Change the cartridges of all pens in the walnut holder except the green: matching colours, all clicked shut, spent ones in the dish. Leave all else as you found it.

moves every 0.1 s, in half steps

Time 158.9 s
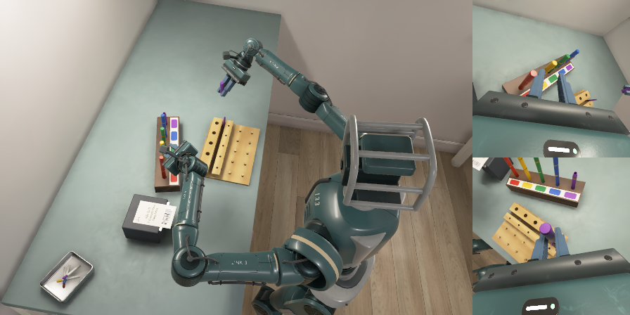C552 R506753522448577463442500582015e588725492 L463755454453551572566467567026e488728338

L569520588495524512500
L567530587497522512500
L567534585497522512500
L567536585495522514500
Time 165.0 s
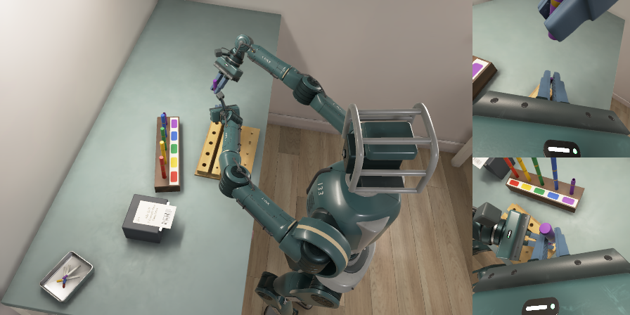C552 R498753526451577459435500576015e583725503 L504775526476551583596501528006e518734407

B511466531
B512465534
B513464535
B513462536
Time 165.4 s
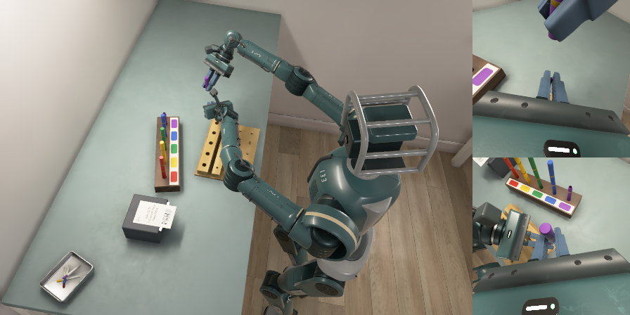C552 R489753529455577454428500569015e576725514 L495775530468551580593501537006e521734412

B513461536
B512462536
B512463536
B512464535
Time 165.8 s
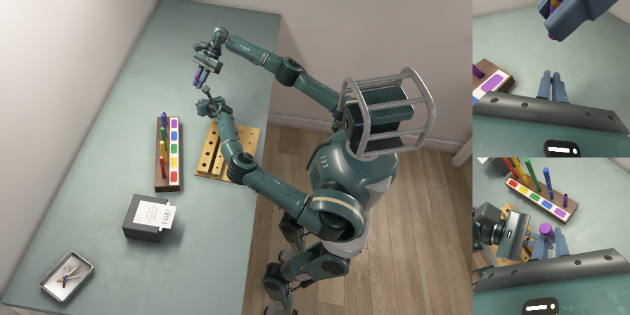C552 R480753531461577450421500561015e568725526 L485775533459551576588501547006e524734419

B512465533
B511467530
B510470528
B509473525
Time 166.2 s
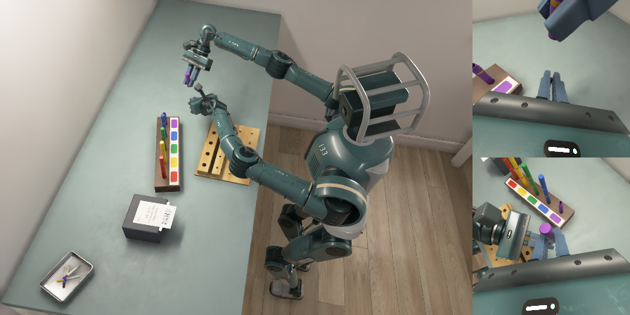C552 R471753533465577446416500554015e559725536 L476775535453551572584501555006e525734425

B507476523
B506480519
B505485515
B504489511
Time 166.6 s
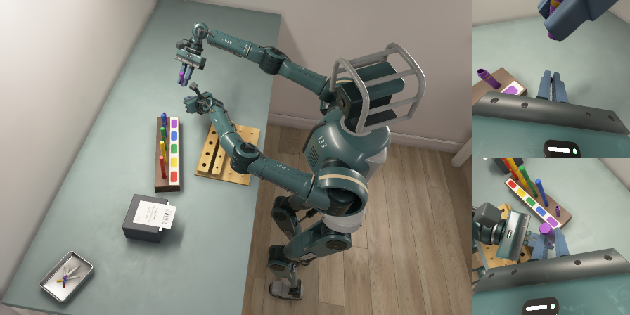C552 R466753533469577444413500549015e553725541 L471775536448551569580501559006e526734428

B502493506
hold
hold
hold
